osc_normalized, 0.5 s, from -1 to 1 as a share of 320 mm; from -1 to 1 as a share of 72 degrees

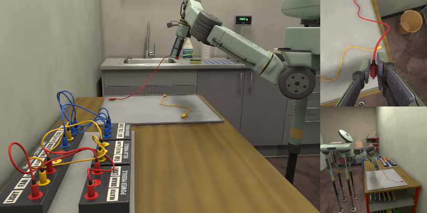R 561 -525 234, 31 -9 -95, -28 -96 0, 12. Base. Camera 768 894 357, -9 -96 -27, -100 9 0

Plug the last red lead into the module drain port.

[0.111, -0.029, 0.424, -0.086, -0.189, -0.209, 0.81, 0.000, 0.000, 0.000]
